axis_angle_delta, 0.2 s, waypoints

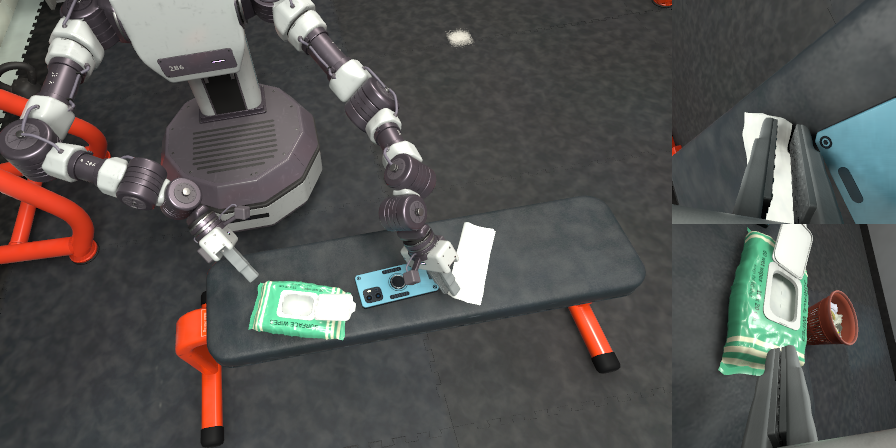R 674 80 466, 64 51 -58, 64 7 77, 0. L 750 486 399, 50 41 -76, -56 -52 -64, 14. Camera 1094 235 1301, -53 3 -85, 16 98 -7

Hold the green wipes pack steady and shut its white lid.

right position: 0.0 0.0 0.0; gripper: 0.0
left position: -0.7 -0.5 1.0; rotation: -0.41 0.88 -0.25 0.1; gripper: 1.6
